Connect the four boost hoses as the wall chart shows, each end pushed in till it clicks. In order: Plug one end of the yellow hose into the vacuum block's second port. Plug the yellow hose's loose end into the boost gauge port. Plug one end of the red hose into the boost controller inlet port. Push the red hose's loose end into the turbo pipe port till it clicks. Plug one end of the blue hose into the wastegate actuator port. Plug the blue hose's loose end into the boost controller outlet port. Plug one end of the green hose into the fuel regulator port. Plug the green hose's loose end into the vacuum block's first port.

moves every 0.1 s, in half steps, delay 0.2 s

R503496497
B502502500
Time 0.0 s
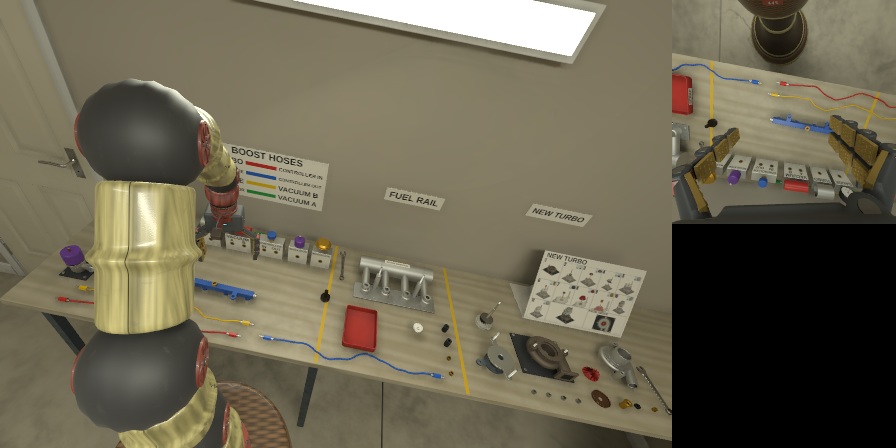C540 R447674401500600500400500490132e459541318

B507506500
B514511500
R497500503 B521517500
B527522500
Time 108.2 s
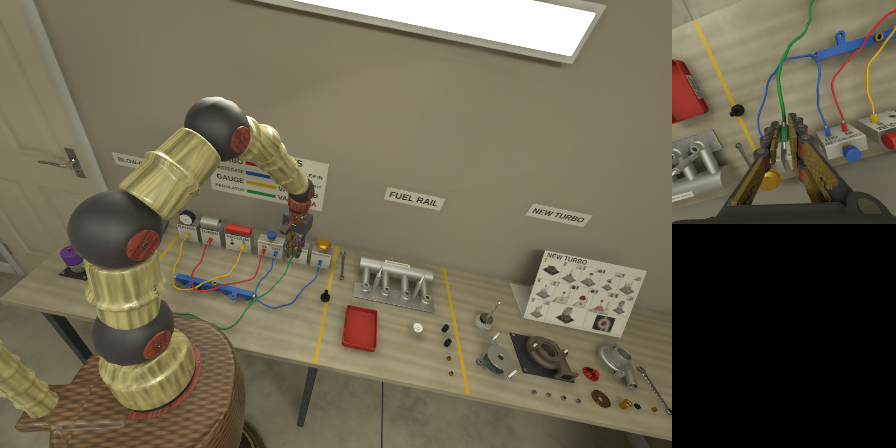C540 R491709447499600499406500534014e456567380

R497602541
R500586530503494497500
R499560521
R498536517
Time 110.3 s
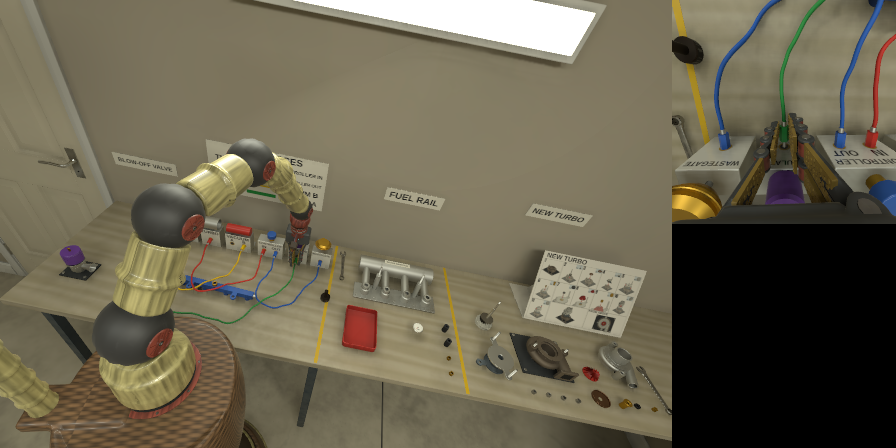C540 R492742467499600500400499509014e463595403

R502492524503498500500
R504488534508496500500
R506484544511496500500
R506480546513496498500
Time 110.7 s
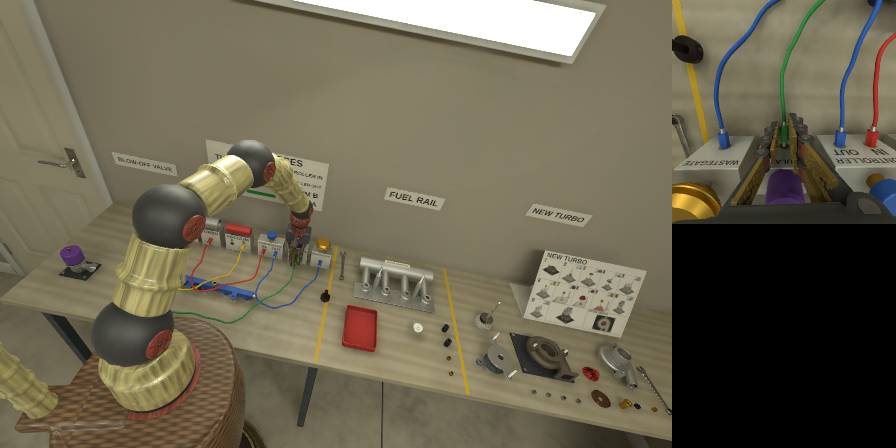C540 R492743468499600499400499509014e463596404

R508478553514498497500
R508478556517498497500
R509476558
R508476553517498497500
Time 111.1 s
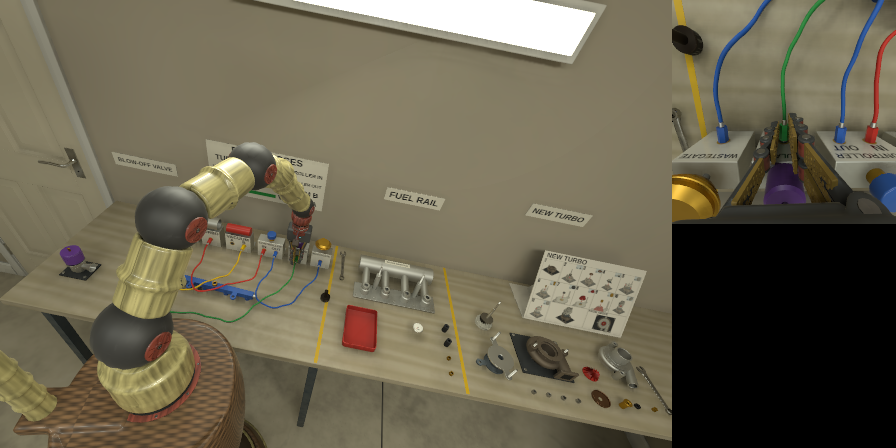C540 R492742470498600500400498507014e464598405

hold
hold
R507478545514500497500
R506482535511500497500
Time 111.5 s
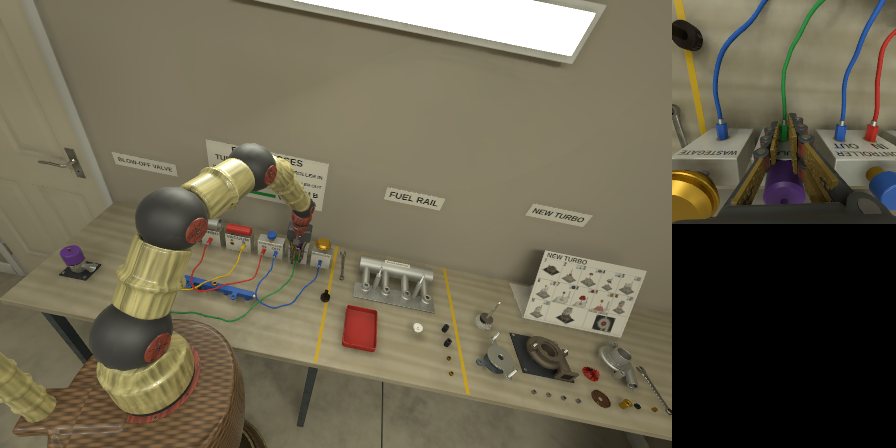C540 R493742471498600500400498506014e464598405

R504486525510500498500
R501488514506500500500
R499492504503500500500
R497496497501500501500
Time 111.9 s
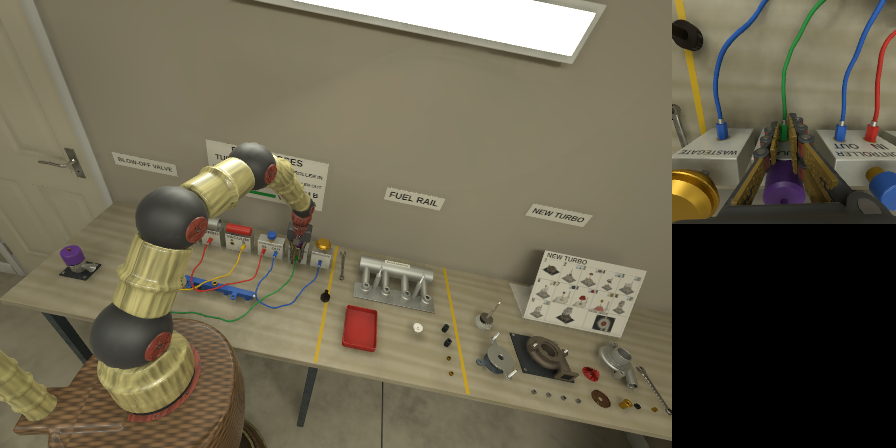C540 R493742471498600500400498506014e464598405

R497496494
hold
hold
R497496494500500500516
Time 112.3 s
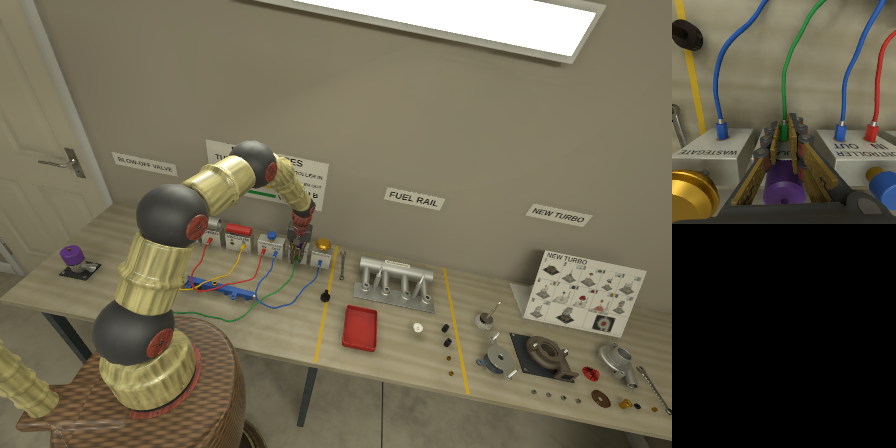C540 R493742471498600500400498506014e464597404

hold
hold
R497496494
hold
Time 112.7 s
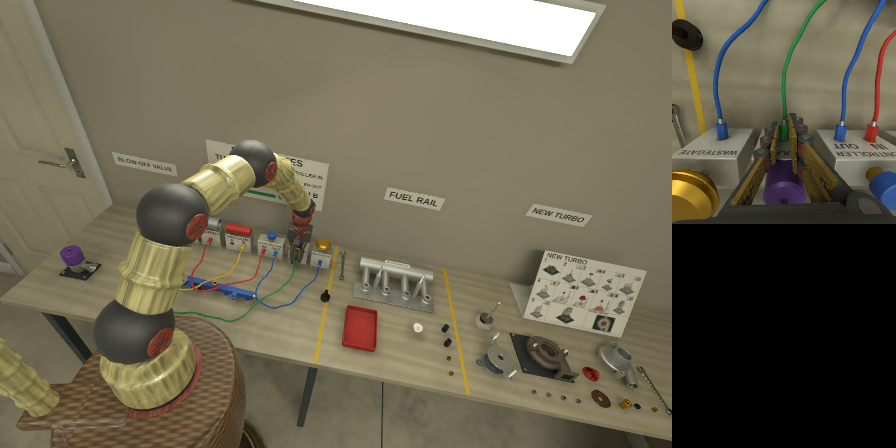C540 R493742471498600500400498506014e464596404

hold
hold
hold
R497484492500500500504
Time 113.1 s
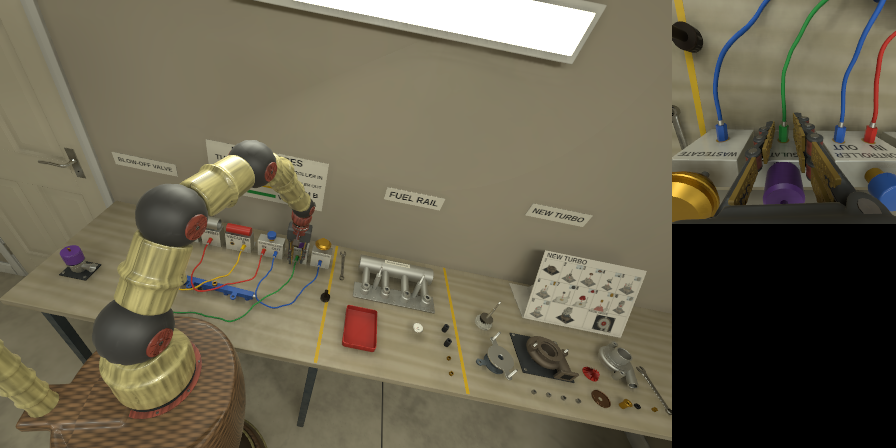C540 R492742470498600500400498506030e464596404

R496460477
R494430465501488499500
R491404454501472499500
R468404446500460500500
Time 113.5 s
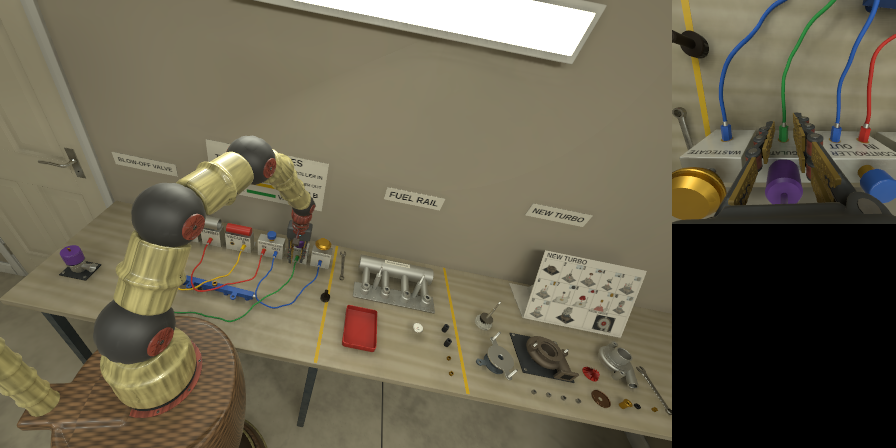C540 R492737468498600500400498505030e463593402

R433430437497454500500
R403464432497454500500
R387484434499458499500
R381496434500460500500
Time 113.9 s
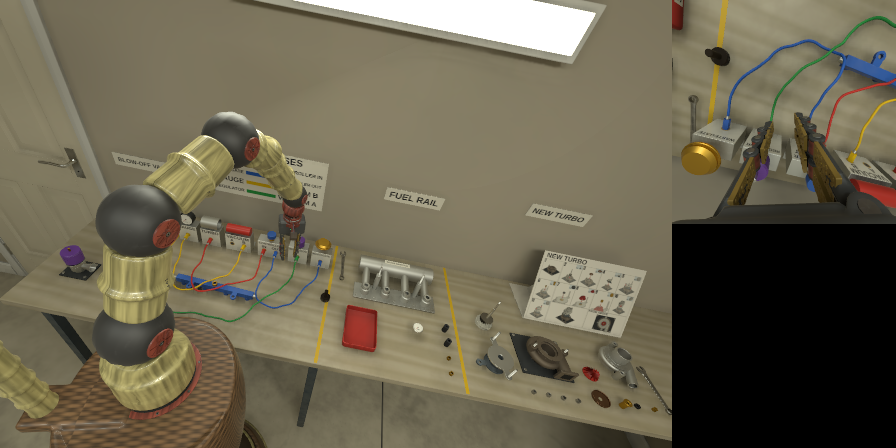C540 R482720455499600500403499475034e456576390

R381498434499462501500
R383498432499462501500
R383498432499462501500
R380498432499462501500
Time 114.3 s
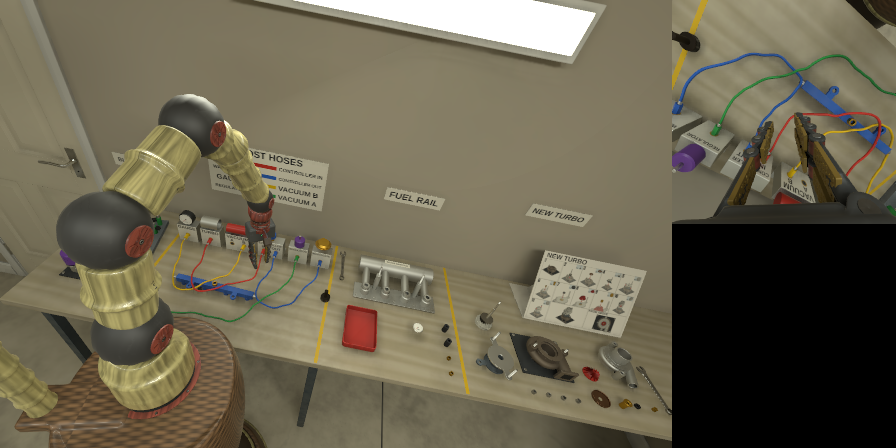C540 R457720441499600500415500448034e443567381

R380498432499462501500
R381496434499462501500
R383498432499462501500
R384498434500462503500
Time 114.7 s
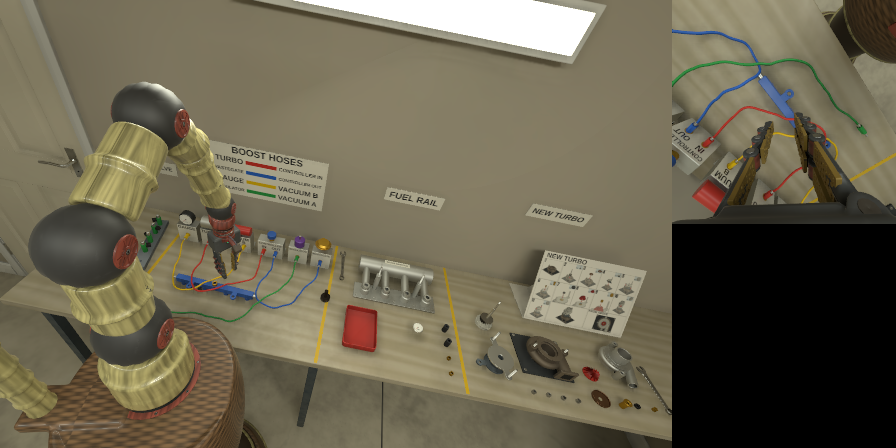C540 R432719427500600500433500426034e431562373

R384498434500462503500
R384500434499460501500
R384504434497460503500e448500474
R402526444499460504500
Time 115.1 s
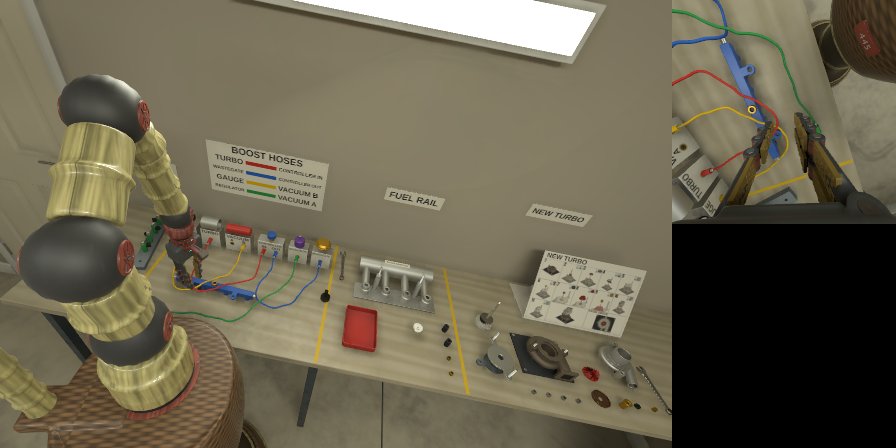C540 R407719413501600501457501410034e419558365

R435560461499462504500
R467574480499468504500
R488562492500478503500
R500536497500488503500
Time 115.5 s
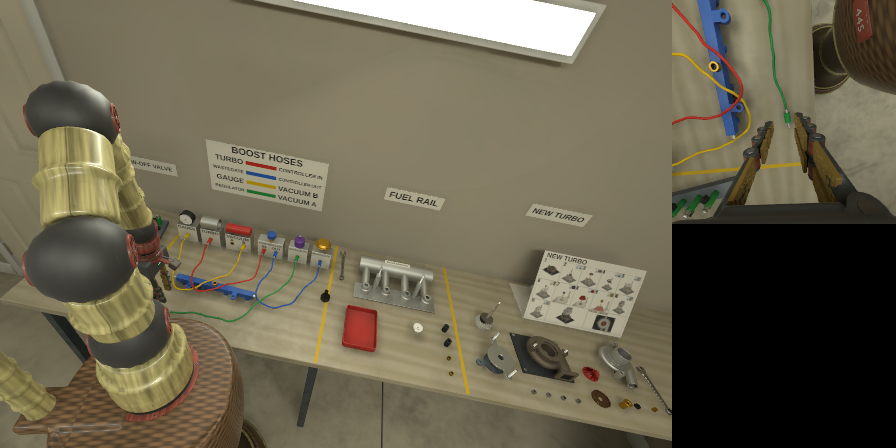C540 R388728403501600500484500401034e408562364

R501512496
hold
hold
hold
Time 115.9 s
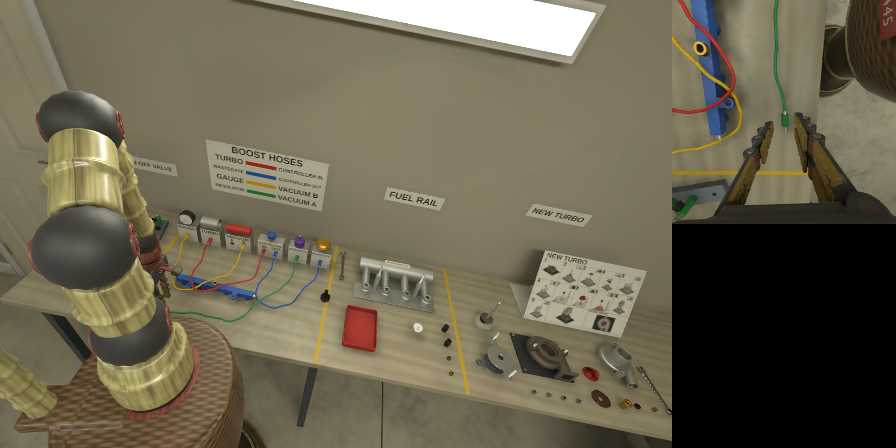C540 R388736402500600500492500400034e404568370

hold
R503498500
R506500500
hold
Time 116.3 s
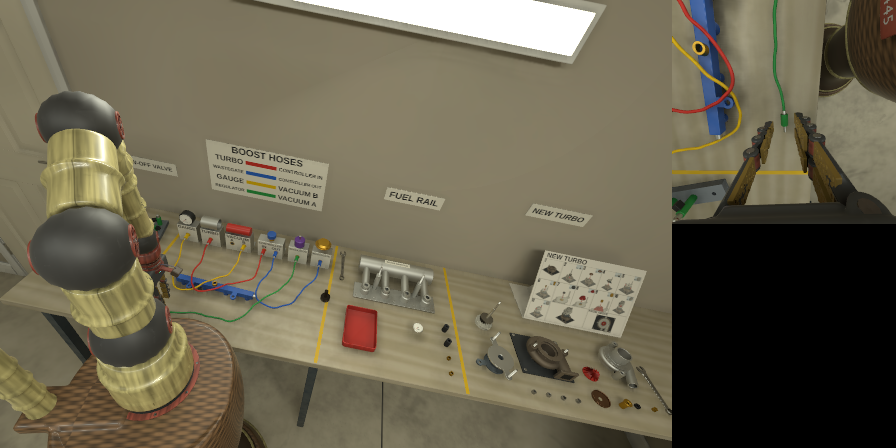C540 R387736402500600500492500400034e404568370

R504498498
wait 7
R503496497
hold
hold
hold
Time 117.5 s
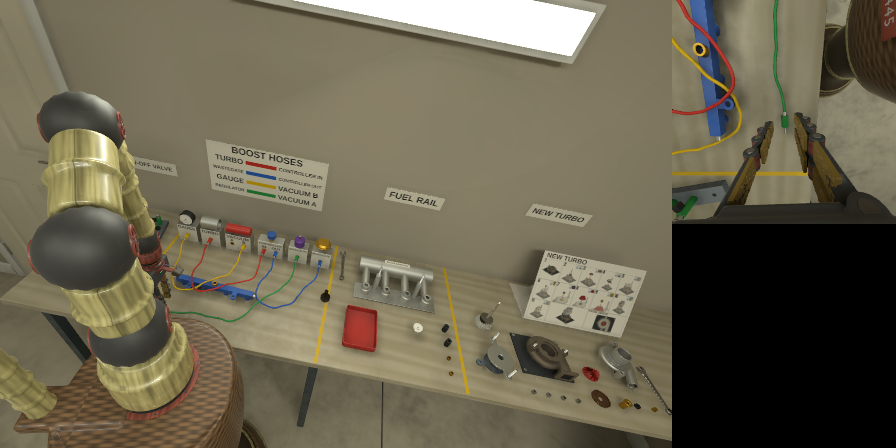C540 R388736402500600500492500400034e404568370

R503516497500500500489e485510527
R501536496
R501548499
R501548499500498500500
R503540497
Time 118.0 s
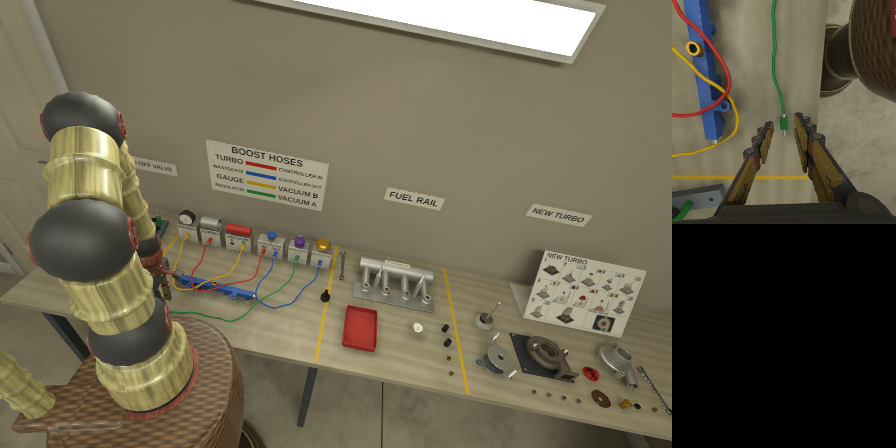C540 R388740402500600500492500400034e402571374

R503532494501500501469
R503516497
hold
R503500497
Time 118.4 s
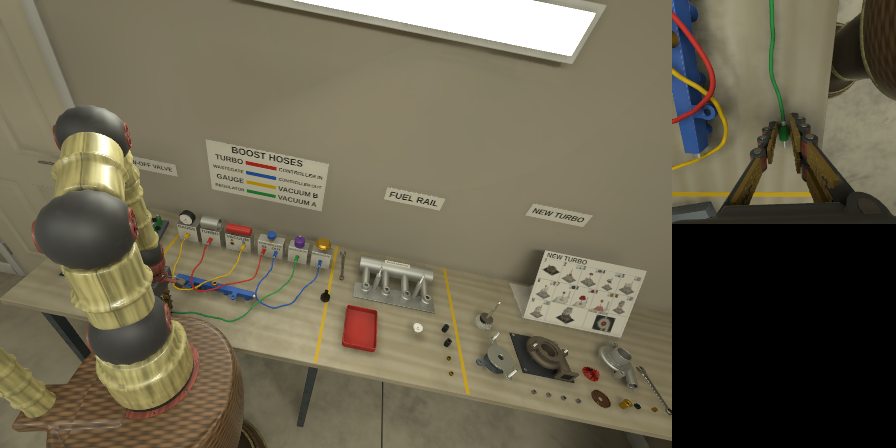C540 R388750402500600499493499400016e399579380

hold
hold
hold
hold
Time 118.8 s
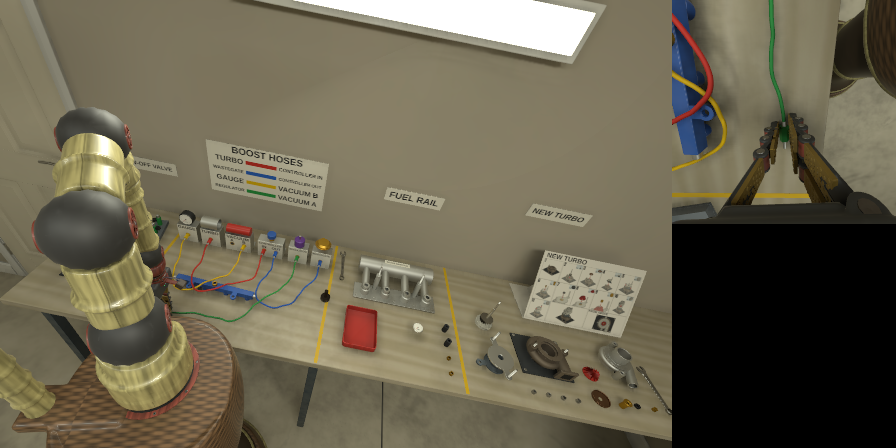C540 R388750402499600500492500400014e399579380

hold
hold
hold
hold
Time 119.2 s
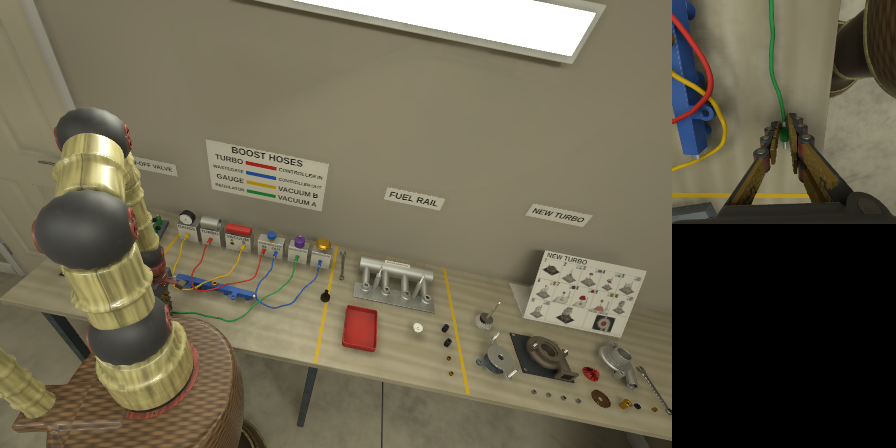C540 R388750402499600500492500400014e399579380

hold
R508474500
R518446501500504500500
R537416507500514500500
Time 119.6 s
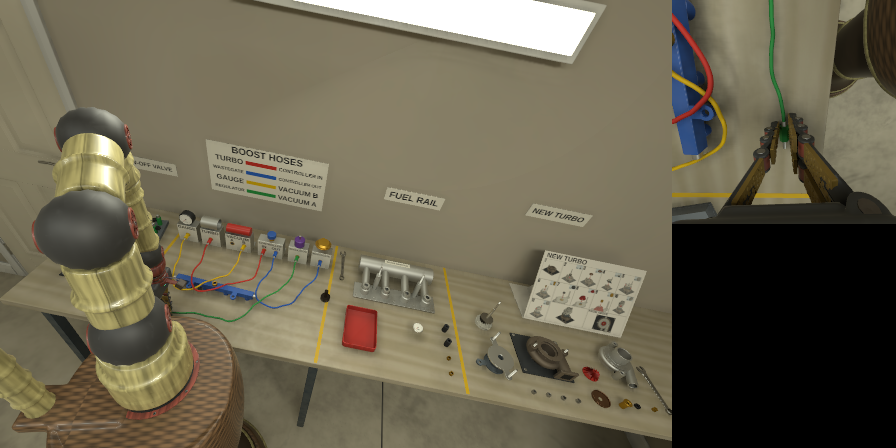C540 R388750402500600500492500400014e399579380

R557402515500524500500
R566400531499534499500
R567410548499544499500
R558434576499556499500
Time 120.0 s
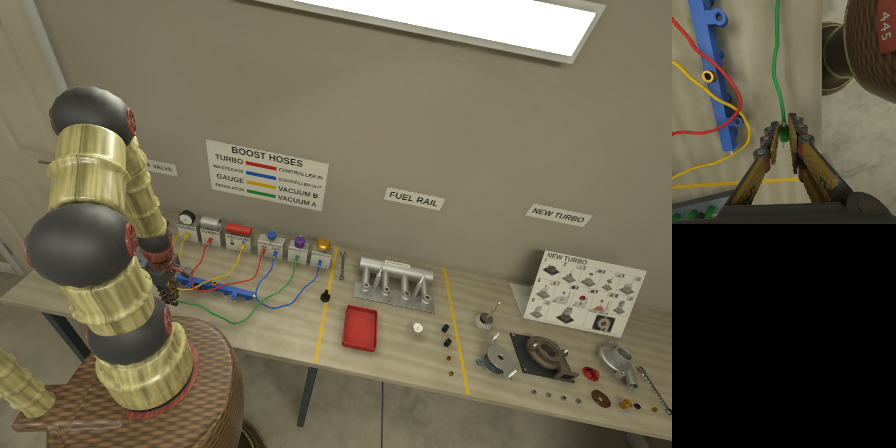C540 R397732405499600501479500402014e409566372

R549460597499564499500
R541480612500568497500
R535492615500568497500
R533496615501568499500
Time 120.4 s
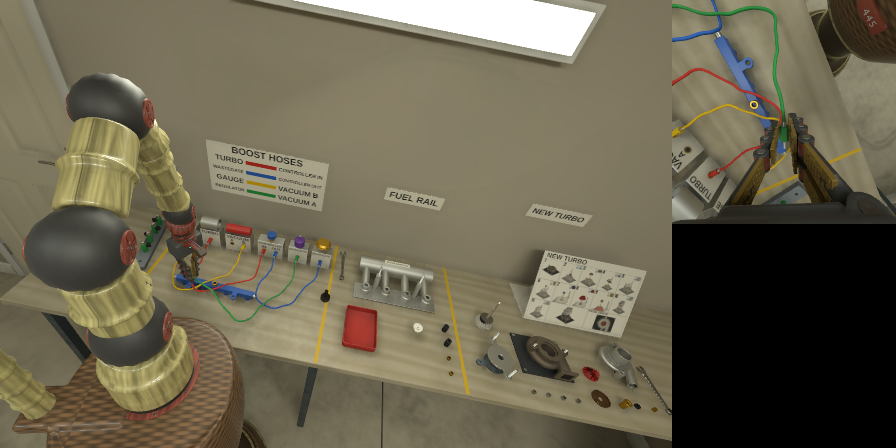C540 R408720422499600500440499420014e418559370

R533496612503568500500
R534498611503568500500
R532504609503568500500
R526534595503562500500
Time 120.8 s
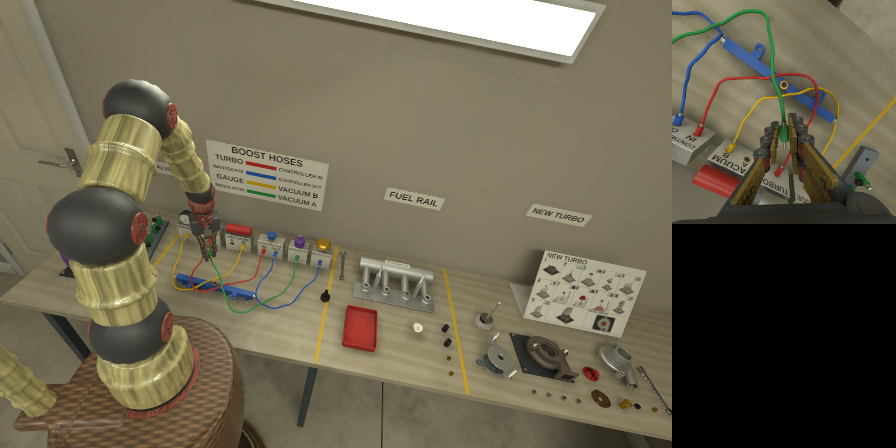C540 R415720448499600500409499459014e421565383

R520566578503554500500
R512582552503540500500
R507578531503524500500
R503560517503510500500
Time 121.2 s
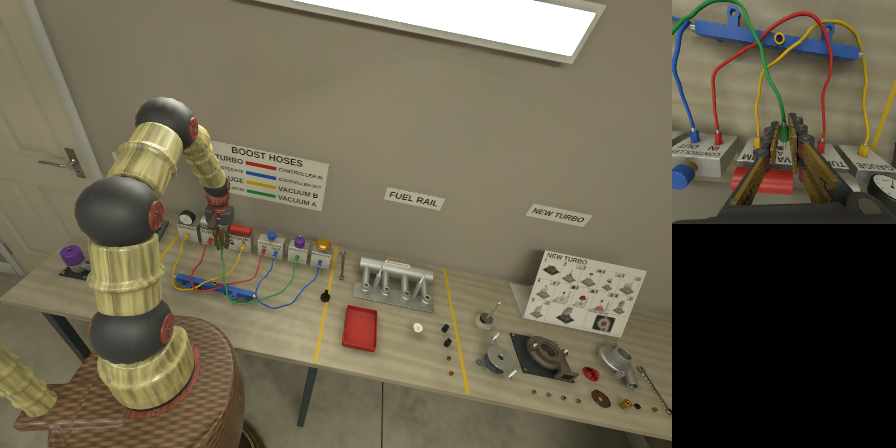C540 R420730467500600500400500502014e423577399

R502536513
R502514507503500500500
R501502501
hold
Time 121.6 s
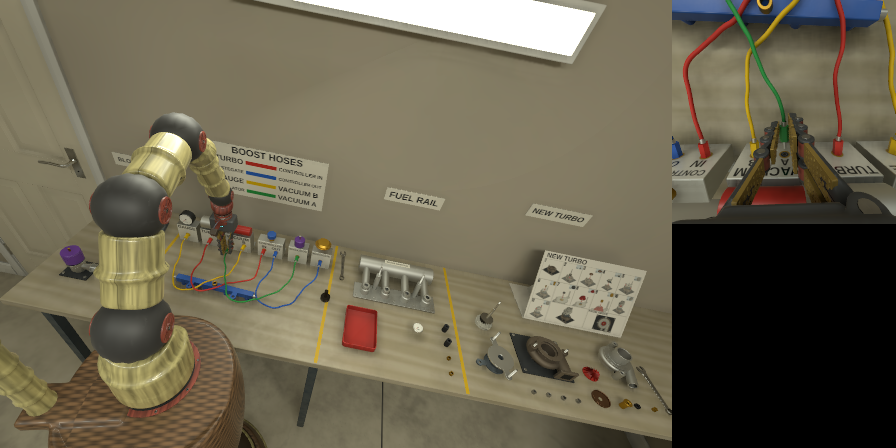C540 R421742472500600500400500510014e424588407

hold
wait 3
R500496497
hold
hold
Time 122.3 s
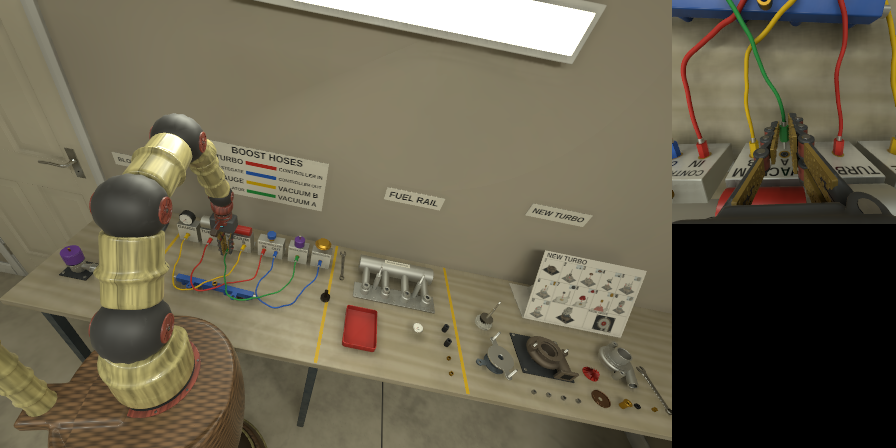C540 R421742472500600501400500510014e424589407

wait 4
R502498507
R503498514
R505498515
R505498513
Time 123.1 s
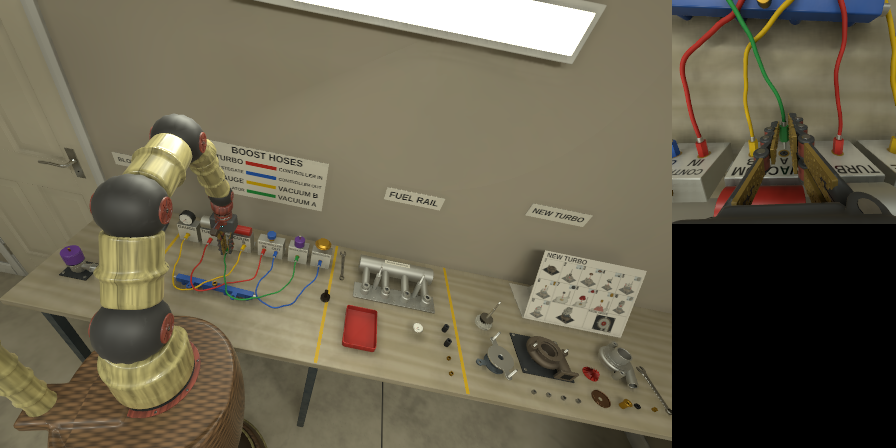C540 R421742473500600501400500510014e424589408

R503496511
R502494510
R502494510501502499500
hold
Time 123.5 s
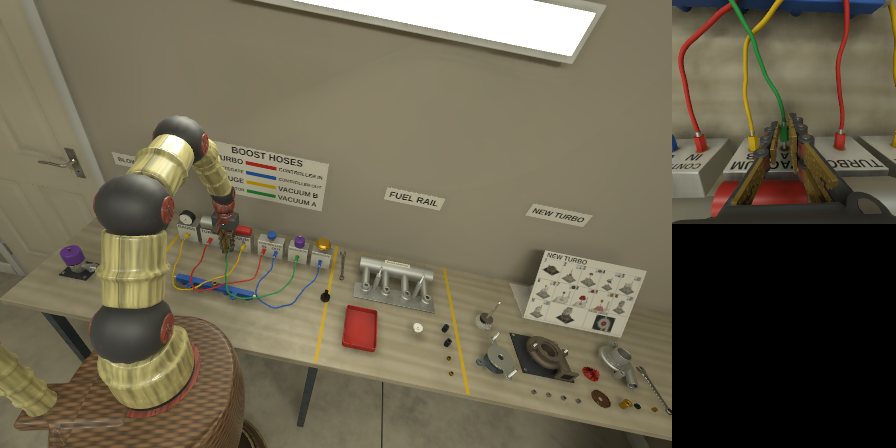C540 R421742475500600500400500510014e424590409

hold
hold
R502496507
R502496513
R504492523503498500500
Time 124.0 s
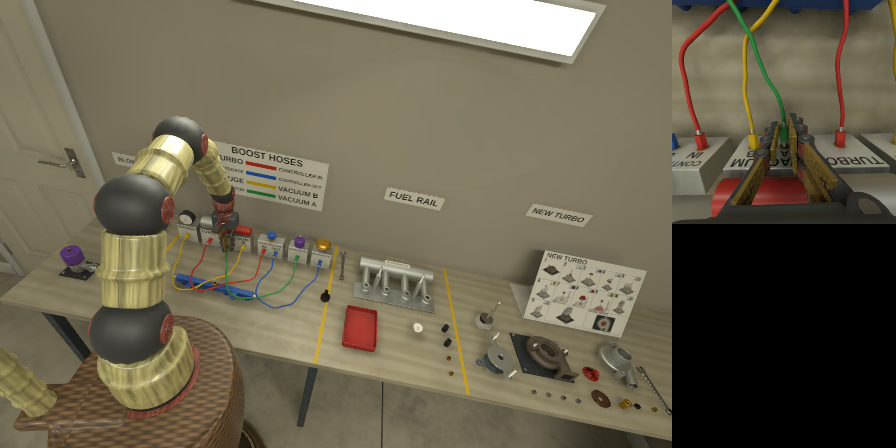C540 R421742476500600500401500511014e424591410

R504490534507498498500
R506486538510498498500
R506482546513496498500
R508480553514496499500
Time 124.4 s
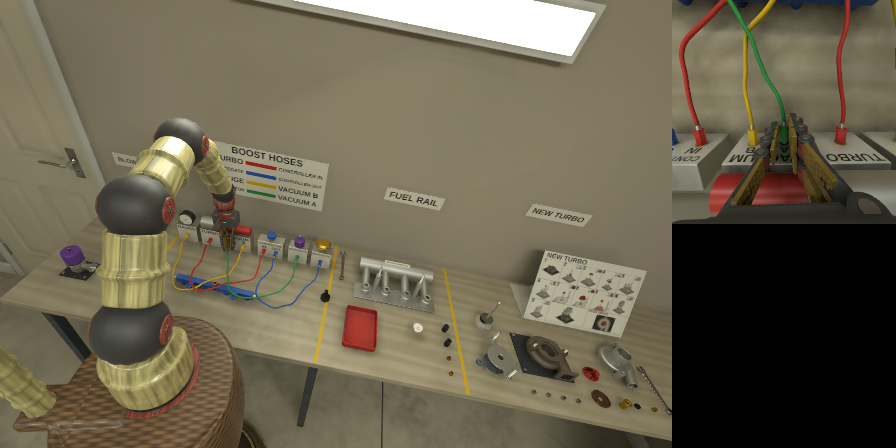C540 R422742478501600499400501510014e424592411

R508482551514498499500
R508482553517498499500
hold
R508482556
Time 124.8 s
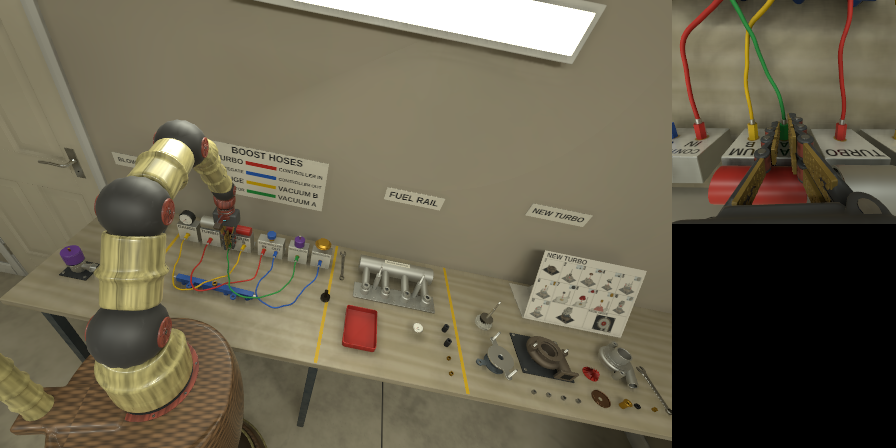C540 R422742480501600500400501508012e424594412

hold
hold
R506484546514498499500
R506486535511500500500
R504488525510500498500
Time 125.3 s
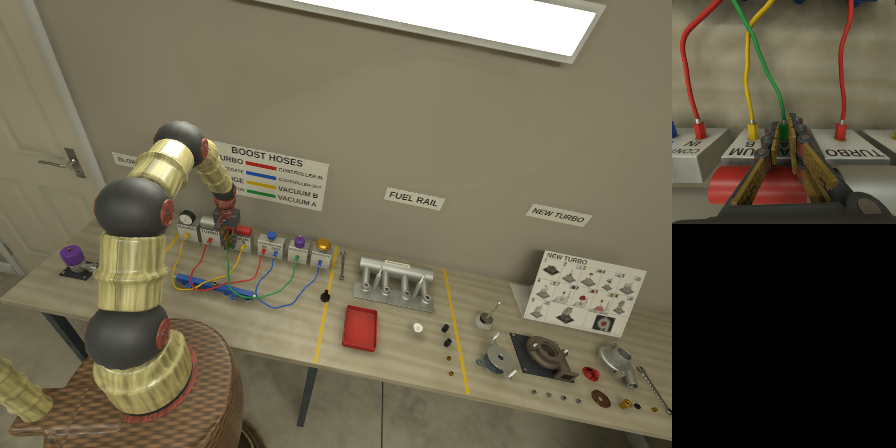C540 R422742480501600500400501508012e424594413

R502492515507500498500
R500494506503500500500
R500496497501500499500
R500496494
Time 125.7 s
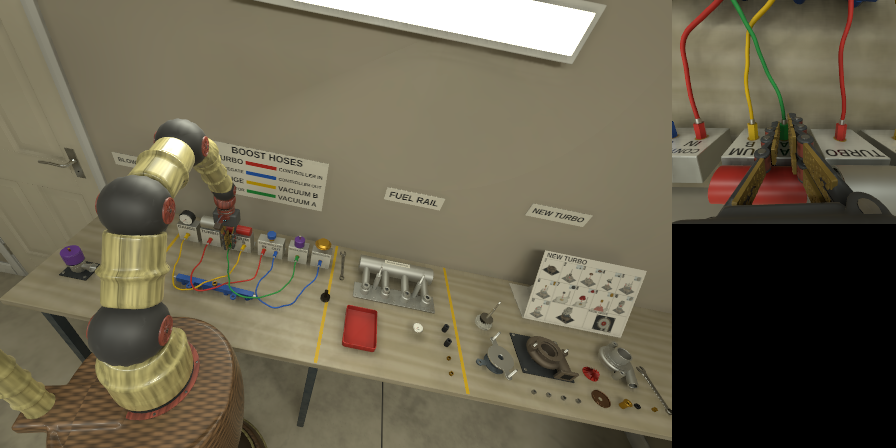C540 R422742480501600500400501508012e424593412

hold
hold
R501496496499500501518
hold
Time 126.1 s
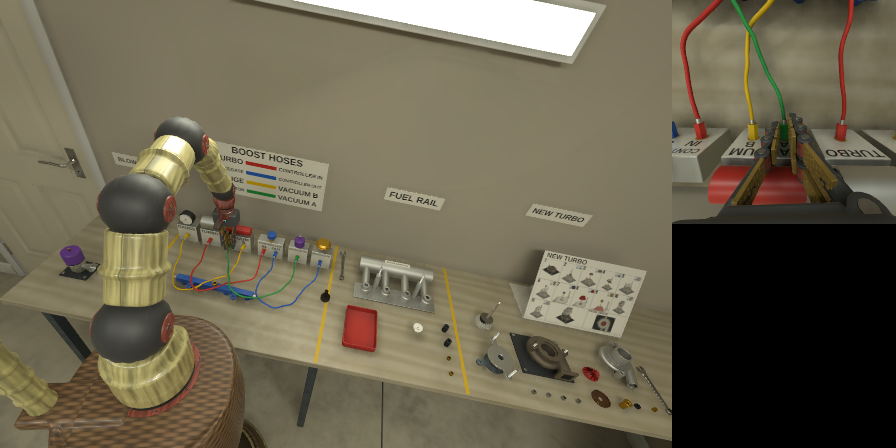C540 R422742480502600500400502508012e424592411

hold
hold
hold
hold
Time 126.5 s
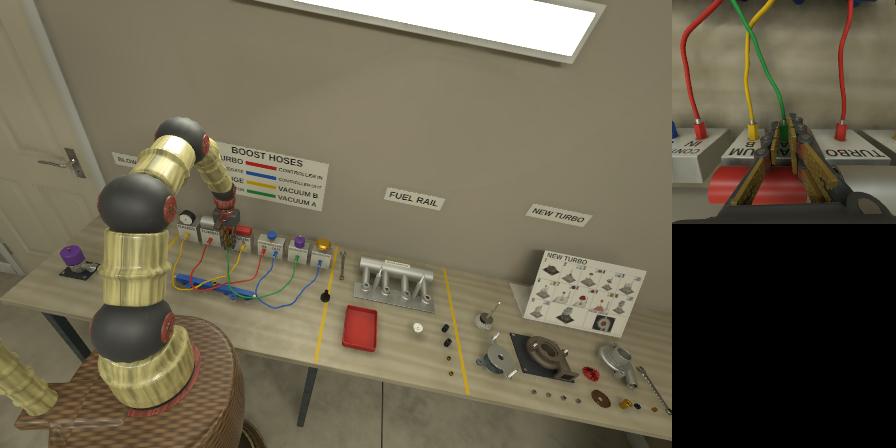C540 R422742480501600499400502508014e424592411

hold
hold
R500486492501500501520
R498464479
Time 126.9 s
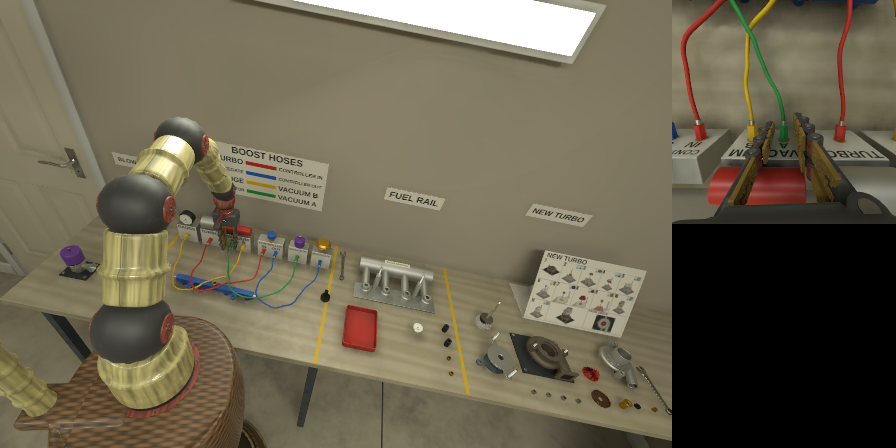C540 R422742479501600499400501508030e424592411

R497432470
R496406466
R497392468
R499394472
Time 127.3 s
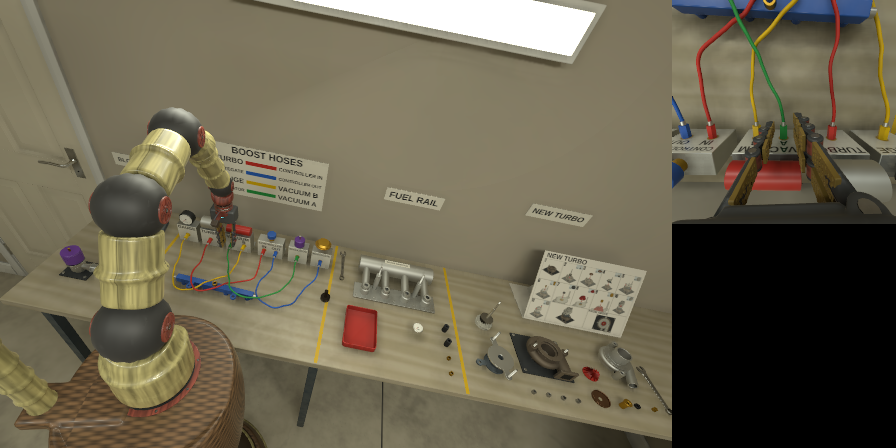C540 R421734476501600500400501508030e424585406

R498412479
R499436486
R501462490499500501500
hold
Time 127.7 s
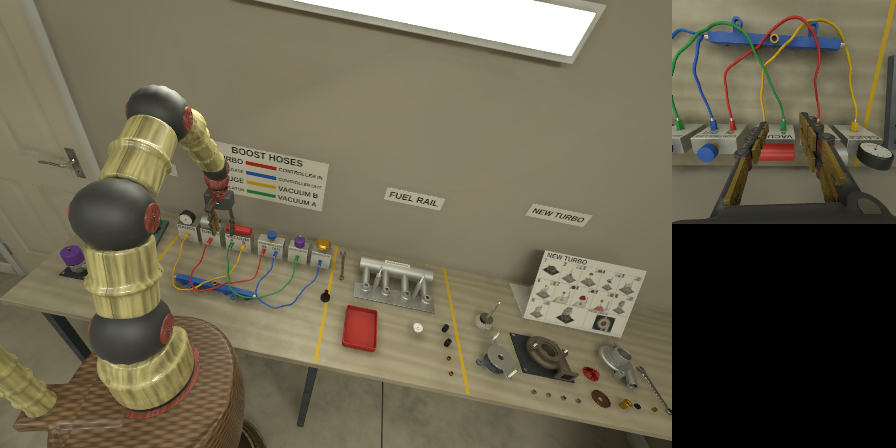C540 R420711470501600501400501508050e423570394

hold
hold
hold
hold
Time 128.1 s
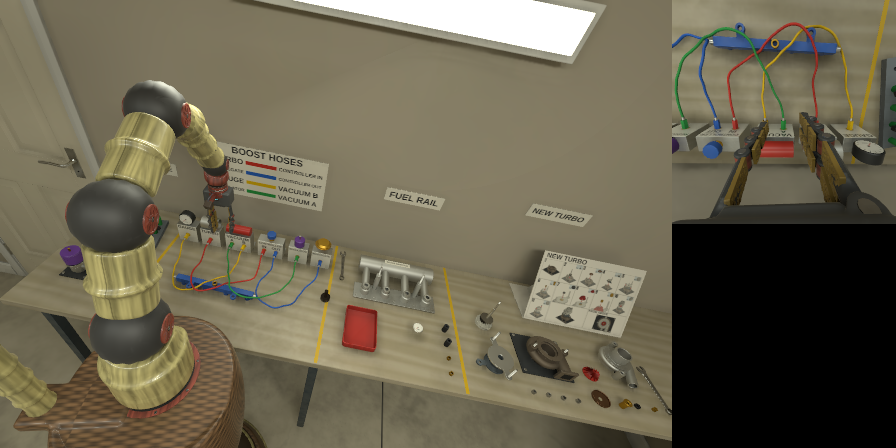C540 R420709469500600500400500508050e424567392

hold
hold
R501496499
hold
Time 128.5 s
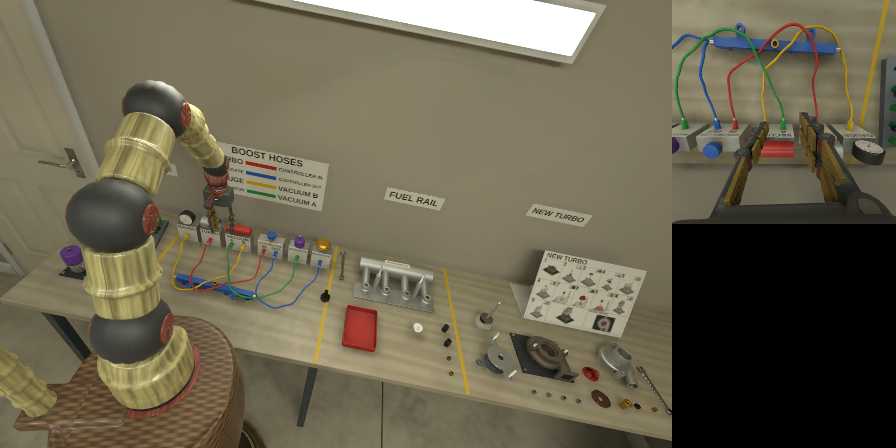C540 R420709469500600500400500508050e424567392

hold
hold
hold
hold
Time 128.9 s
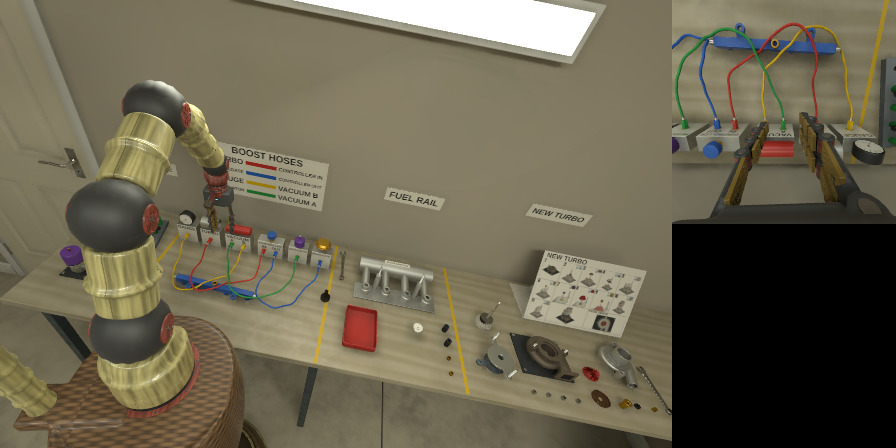C540 R420709469500600500400500508050e424567392

done
